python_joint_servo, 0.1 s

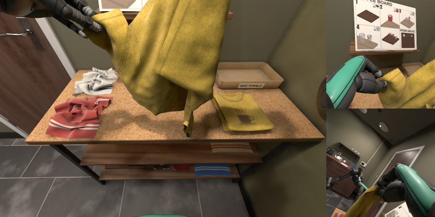R joints 88 26 -15 89 118 -81 -19, 433 -68 1352, -3 77 -64, -2 64 77, 0, tips 14 41 125, 21 50 126, 5 51 126, -12 47 121, -27 49 109. L joints 54 52 -8 126 76 -76 63, 485 143 1166, 15 -73 -66, -98 -3 -19, 0, tips 16 -38 125, 21 -51 126, 8 -49 127, -12 -47 122, -28 -48 109. Torso joints 209. Base. Head 0 38. Camera 158 0 1256, 68 0 -74, 0 -100 0
right.servo_j([1.544, 0.456, -0.259, 1.546, 2.057, -1.409, -0.331])
right.gripper.move(0.000)
right.move_thumb(0.014, 0.041, 0.125)
right.move_index(0.021, 0.050, 0.126)
right.move_middle(0.005, 0.051, 0.126)
right.move_ring(-0.012, 0.047, 0.121)
right.move_little(-0.027, 0.049, 0.109)
left.servo_j([0.948, 0.903, -0.131, 2.197, 1.323, -1.320, 1.107])
left.gripper.move(0.000)
left.move_thumb(0.016, -0.038, 0.125)
left.move_index(0.021, -0.051, 0.126)
left.move_middle(0.008, -0.049, 0.127)
left.move_ring(-0.012, -0.047, 0.122)
left.move_little(-0.028, -0.048, 0.109)
torso.move(0.209)
base.move(0.000, 0.000, 0.000)
head.move(0.000, 0.661)

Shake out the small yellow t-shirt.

right.servo_j([1.499, 0.517, -0.235, 1.616, 2.033, -1.390, -0.299])
right.move_thumb(0.020, 0.075, 0.107)
right.move_index(0.019, 0.030, 0.116)
right.move_middle(0.005, 0.040, 0.120)
right.move_ring(-0.012, 0.047, 0.122)
right.move_little(-0.027, 0.050, 0.109)
left.servo_j([1.137, 0.910, -0.224, 2.155, 1.323, -1.430, 1.066])
left.move_thumb(0.019, -0.075, 0.106)
left.move_index(0.019, -0.031, 0.116)
left.move_middle(0.005, -0.037, 0.120)
left.move_ring(-0.012, -0.048, 0.122)
